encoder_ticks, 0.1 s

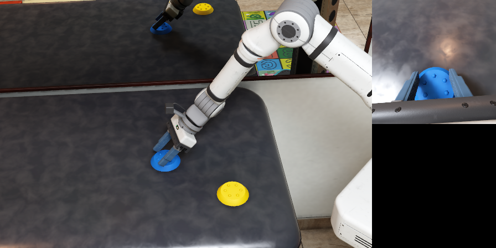R joints -16 53 98 -78 -27 -136, 675 281 903, 37 58 -73, 84 -54 0, 54. Torso joints 591. Camera -163 1067 1994, 52 -56 -65, -74 -67 -2
1866,2652,3162,1155,1735,503,54,591

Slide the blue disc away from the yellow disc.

1894,2621,3245,1189,1725,430,54,591
